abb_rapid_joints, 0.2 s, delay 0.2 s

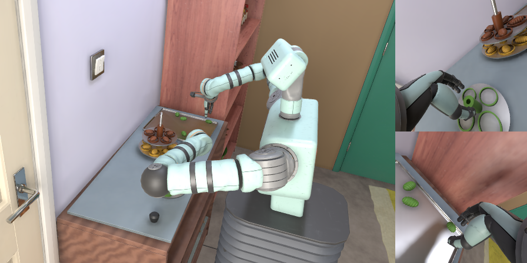R joints 46 95 -56 111 92 -107 160, 409 -517 82, 0 1 -100, 2 -100 -1, 35, tips 13 15 105, 17 64 105, 3 63 105. L joints 80 38 -79 126 72 -111 146, 415 7 86, 1 -14 -99, -100 -4 0, 45, tips 13 -10 104, 18 -68 105, 3 -68 105. Torso joints 223. Base. Camera 94 1142 948, 18 -85 -50, -95 -27 12
T_ROB_R: MoveAbsJ [46.2,95.1,-56.2,111.2,92.4,-106.9,159.7], vmax, fine, tool0;
T_ROB_R: g_MoveTo 35.3;
T_ROB_R: Set_thumb [12.9,15.5,104.6];
T_ROB_R: Set_index [17.5,63.6,105.2];
T_ROB_R: Set_middle [3.5,63.3,105.5];
T_ROB_L: MoveAbsJ [79.5,37.7,-79.3,125.7,71.9,-111.0,146.3], vmax, fine, tool0;
T_ROB_L: g_MoveTo 44.9;
T_ROB_L: Set_thumb [12.7,-10.4,104.5];
T_ROB_L: Set_index [17.8,-68.2,105.4];
T_ROB_L: Set_middle [3.4,-67.6,104.8];
Set_torso [223.2];
Set_base [0.0,0.0,0.0];

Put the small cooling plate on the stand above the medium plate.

T_ROB_R: MoveAbsJ [43.2,93.4,-57.5,104.9,89.4,-103.1,159.7], vmax, fine, tool0;
T_ROB_R: g_MoveTo 35.7;
T_ROB_R: Set_thumb [13.0,15.2,104.6];
T_ROB_R: Set_index [17.4,63.6,105.1];
T_ROB_R: Set_middle [3.5,63.3,105.1];
T_ROB_L: MoveAbsJ [79.5,37.7,-79.3,125.8,71.9,-111.0,146.3], vmax, fine, tool0;
T_ROB_L: g_MoveTo 45.1;
T_ROB_L: Set_thumb [12.8,-9.8,104.5];
T_ROB_L: Set_index [17.7,-67.9,105.4];
T_ROB_L: Set_middle [3.4,-66.8,104.8];
Set_base [0.0,-0.1,0.0];
